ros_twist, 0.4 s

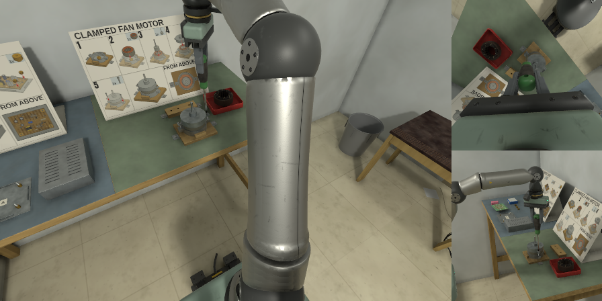R 572 -127 231, 1 0 -100, -75 66 0, 31. Base. Camera 1 112 540, 59 -33 -74, -48 -88 0

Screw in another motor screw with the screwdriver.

twist: {linear: {x: 0.004, y: -0.002, z: 0.000}, angular: {x: 0.01, y: -0.01, z: -2.20}}
gripper: {position: 0.023}
cmd_vel: {linear: {x: 0.000, y: 0.000}, angular: {z: 0.000}}
